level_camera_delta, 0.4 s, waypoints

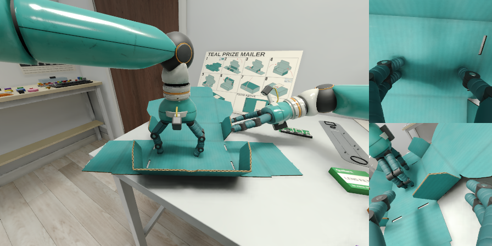R 151 195 364, -92 39 8, 24 38 89, 111, tips 0 -65 145, 12 63 147, -12 64 147. L -16 233 300, 1 100 0, -100 1 2, 86, tips 0 51 145, 12 -48 146, -12 -55 146. Base. Head -3 27. Camera 251, 0 45 89, 100 0 0

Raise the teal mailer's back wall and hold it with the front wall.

R499501508495504503501t500500500m500500500 L498514499499499501485t500497500i500499501m500502500
